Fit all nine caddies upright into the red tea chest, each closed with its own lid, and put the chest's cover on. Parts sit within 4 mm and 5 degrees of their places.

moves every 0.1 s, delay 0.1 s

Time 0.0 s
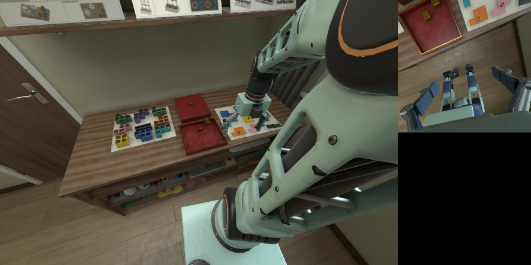C550 R545610344500600499599500517138e528498269

hold
B502502501
B506507504
B512514508
B519521512
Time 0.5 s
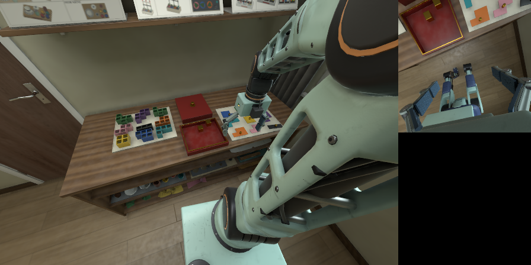C549 R544610344500600499598500517138e528498268

B524527515
B527531517
B528533518
B529534518
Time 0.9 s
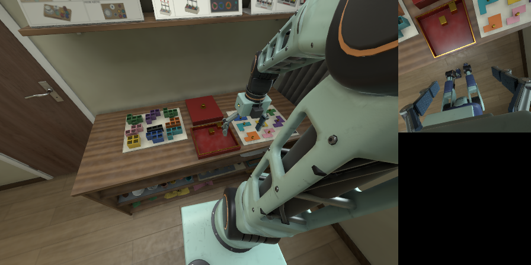C550 R545610344500600499599500517138e530498267

B529533518
B527531518
B523527516
B519522512
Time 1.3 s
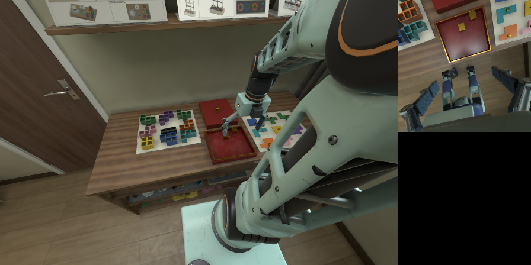C550 R545610344500600499599500517138e530498267

B514516509
B509510505
hold
hold
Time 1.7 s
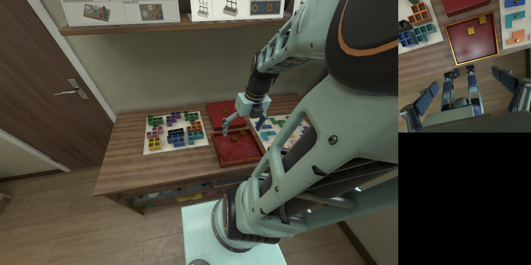C550 R545609344500600499599500517138e528498268

hold
hold
hold
R492506505500494500460
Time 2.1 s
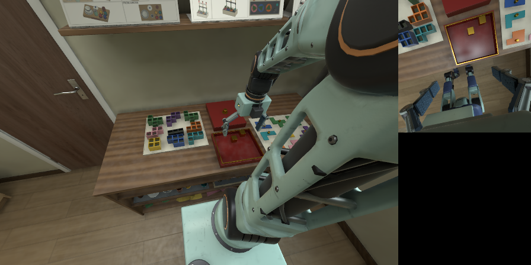C550 R545610344500600499599500517138e528498269

R483513512500487500460
R472522520500478500460
R463529526500471500460
R458532529500468500460
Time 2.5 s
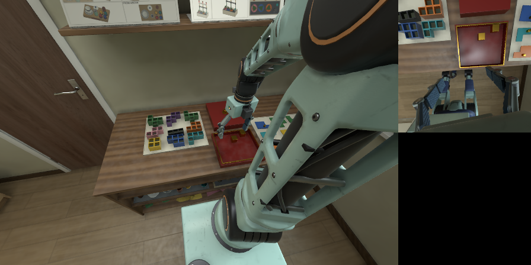C549 R536617351500600499591500541108e528499276

R456533530501467500460
R455534530501466500460
R455534531501465501460
R456533531501466501465
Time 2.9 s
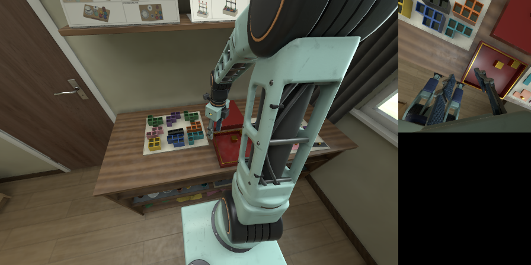C549 R517631364501600499559500580050e524503295

R455533530501466501500
R455534530501466501500
R457533530501467501500
R462531527501470501500
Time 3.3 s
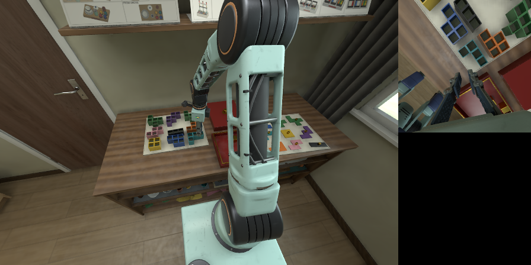C550 R498646377501600499512501599022e519513315

R469528521502476500500
R481521514502485500500
R491513507501492501500
R497506503
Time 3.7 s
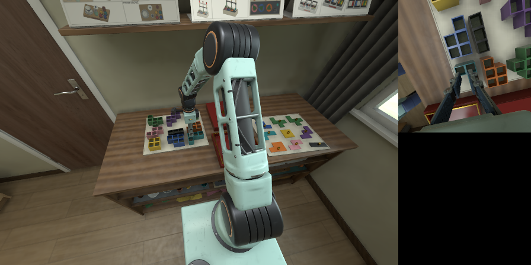C550 R487657385501600499481501598022e514525328

hold
hold
hold
hold
hold
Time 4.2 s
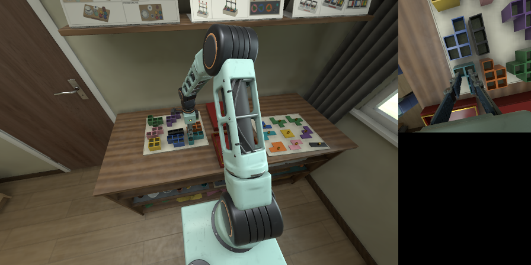C550 R486658385500600500480500598022e514526330

hold
R500510500500501500500
R500518501
R500519501
R500515500
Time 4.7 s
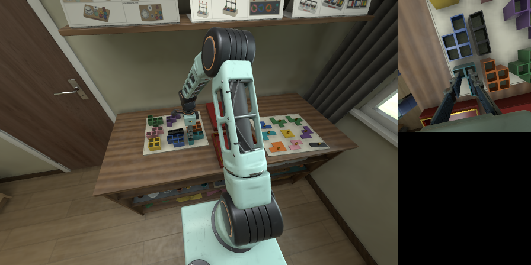C550 R486662385500600500481500598022e513528331

R500512500
R500511500
R500507500
hold
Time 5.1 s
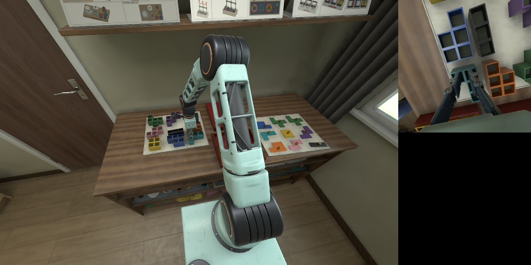C550 R486668385500600500481500598022e512531334

R500501500
R500500500500501500478
hold
R500500500500500500500
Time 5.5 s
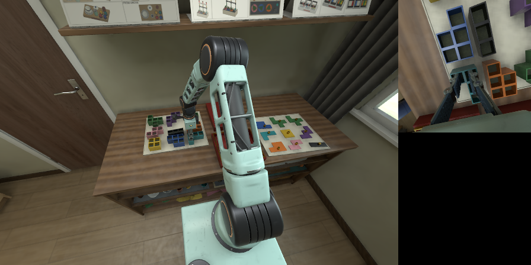C550 R486669385500600500482500598020e512532334

hold
hold
hold
hold
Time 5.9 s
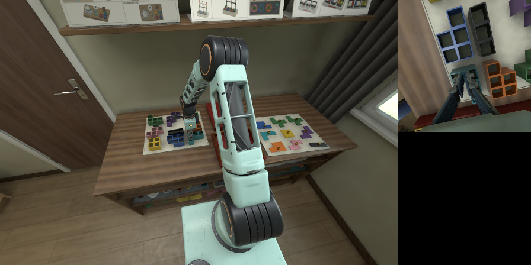C549 R486669385500600500482500598006e512532335

hold
R500489500
R500476500
R503464499500502500500
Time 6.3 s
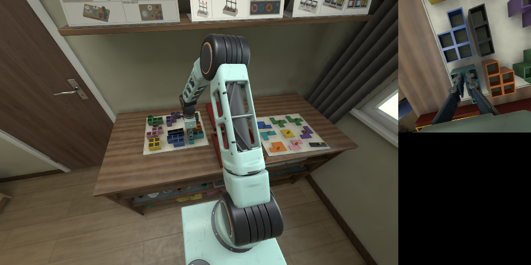C550 R486666385500600500482500598006e512531333

R508460498500506500500
R521470495500518500500
R535485491499531500500
R543495490499537500500
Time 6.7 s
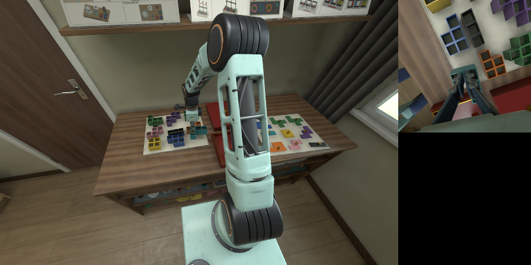C549 R492652384500600501501499600006e516522326

R544499489500538500500
R543500489500537500500
R543500489499537500500
R543500489499537500500
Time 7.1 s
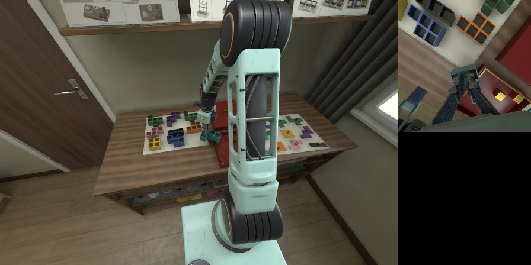C549 R511651379499600500555500583006e520517320

R544500489500537499500
R544499489500537499500
R543500489500537500500
R543500490500537500500
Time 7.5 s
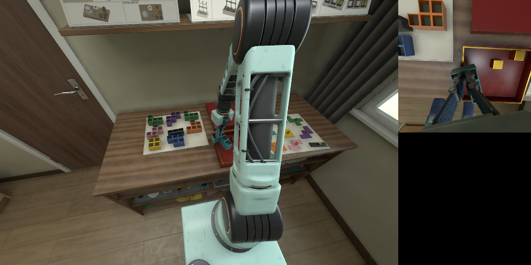C549 R531651374500600500592500540006e524514317

R543500490499537500500
R544500488499537500500
R543500489500536499500
R543499489500537499500
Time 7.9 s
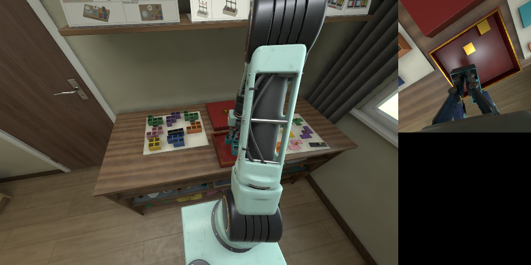C550 R549651368499600500599501484006e529513316

R543500489500538500500
R544500489500537500500
R544500489500536499500
R543500489500537499500
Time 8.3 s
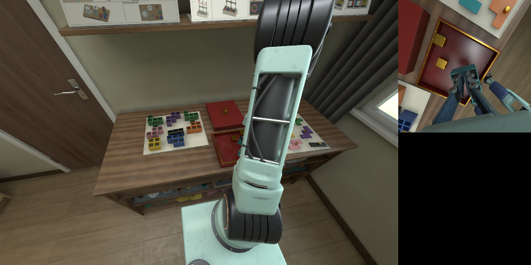C550 R569651363500600500574500433006e533514317

R542500489500536500500
R537501491500532500500
R531504492500527500500e507509511
R522506495500519499500
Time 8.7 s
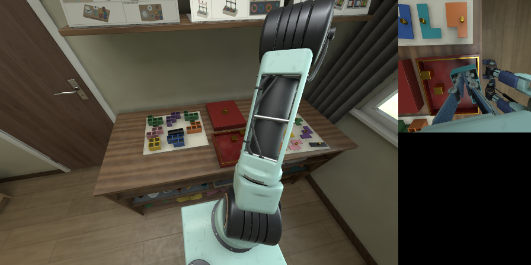C549 R586651359500600500531500405006e538517320

R513508497500510499500
R505505498500504499500
hold
R500499500500500500500
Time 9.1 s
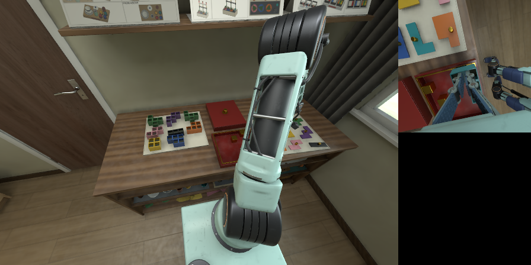C550 R590654358501600500517500401006e540520323

R500500500
hold
hold
hold
R498504500
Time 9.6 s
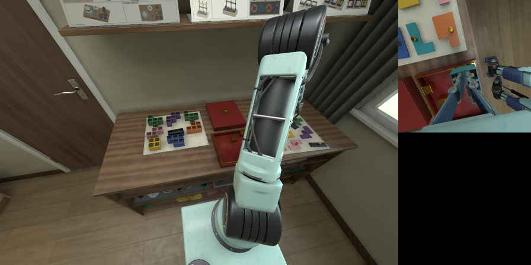C550 R590654358501600500517500401006e540520323

R495507500
R494508500
R494508499
R497508499
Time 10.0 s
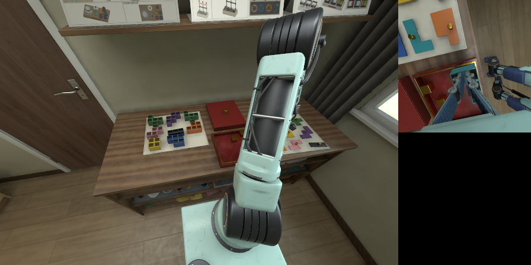C550 R589657358501600500517500401006e540521324

R499507500
R500505501
R500504501
hold
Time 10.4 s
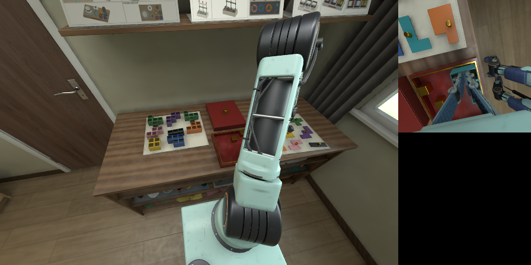C550 R588660358501600500517500401006e541522325

hold
hold
R500508499
R501516499
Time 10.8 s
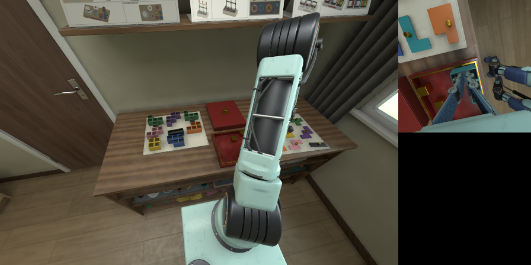C549 R588661358501600500517500401006e541523326

R501517499
R501512499
R500507499
R500504500500500500516
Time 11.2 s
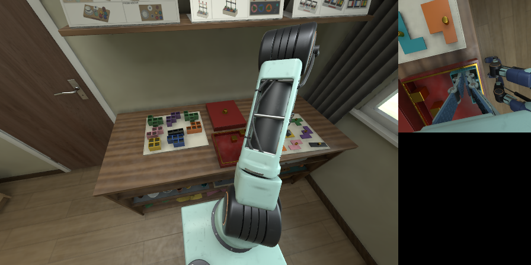C550 R588667357500600500517500401006e544526329

hold
hold
hold
hold
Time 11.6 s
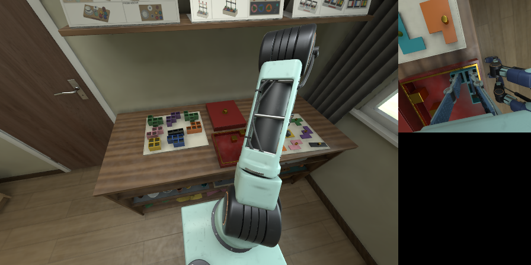C550 R588668357500600500517500401022e544527329

hold
R500488500
R497476502
R481473510
R463478519
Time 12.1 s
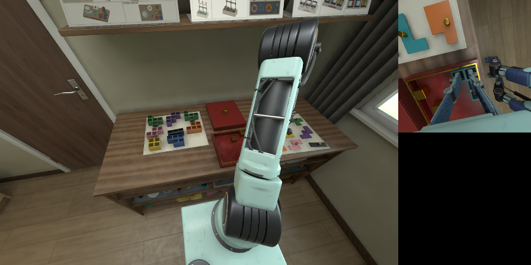C549 R588663358501600500517500401022e542524327

R449488527
R443496531
R441501531
R441501531500499501500
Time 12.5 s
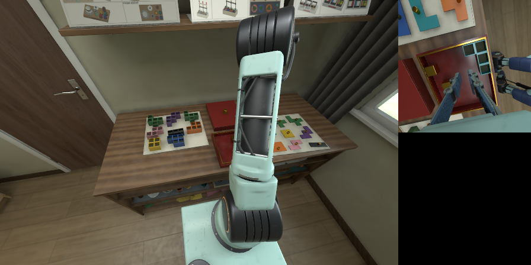C549 R568656368501600500517500401022e527521325

R442500531
R442500531
R441500531
R440500531
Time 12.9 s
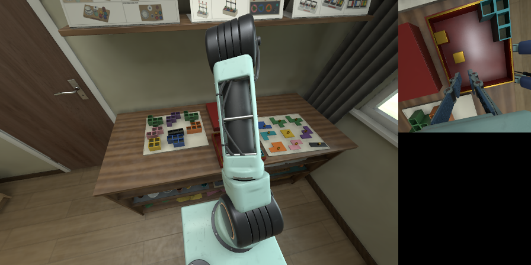C549 R543657382501600500518499402022e513524328

R441500531
R442500531501499501500
R442500531
R443500530
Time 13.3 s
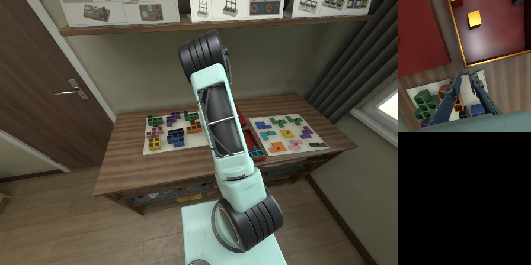C550 R517657396501600500518499402022e500531330

R448502527
R457504523
R471506516
R485507509
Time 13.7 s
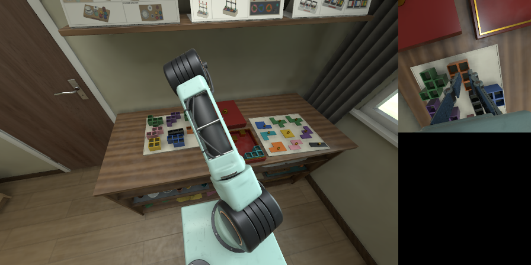C550 R494657408501600500518500402022e490541333

R494505504
hold
R500500500500500501500
hold
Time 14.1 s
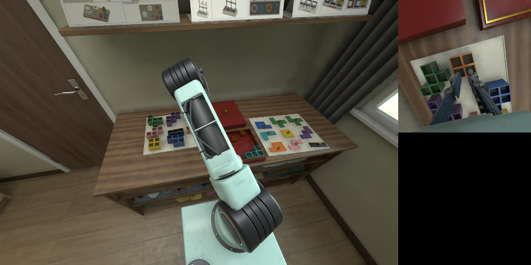C550 R490660411501600500518500402022e488544335

hold
hold
R501506499
R502513498
